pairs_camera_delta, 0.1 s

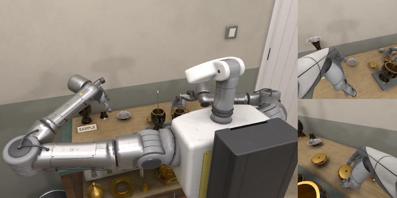R 165 77 1404, -42 88 23, -44 -42 79, 34, tips 13 14 134, 16 81 135, 6 47 77, -10 43 68. L -200 23 1128, 51 68 53, 27 45 -85, 66, tips 10 5 134, 16 -107 135, 7 -47 80, -11 -43 71. Base. Camera 1593, -3 -88 -48

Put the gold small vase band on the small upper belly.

R: position x=+0 y=-4 z=-3 grip=-15 thumb thumb_x=+1 thumb_y=+21 thumb_z=-3 index index_x=+2 index_y=-22 index_z=-5 middle middle_x=+0 middle_y=+0 middle_z=-2 ring ring_x=+0 ring_y=+0 ring_z=-2 | L: position x=+0 y=+0 z=+0 thumb thumb_x=+0 thumb_y=+0 thumb_z=+0 index index_x=+0 index_y=-1 index_z=+0 middle middle_x=+0 middle_y=+0 middle_z=+0 ring ring_x=+0 ring_y=+0 ring_z=+0
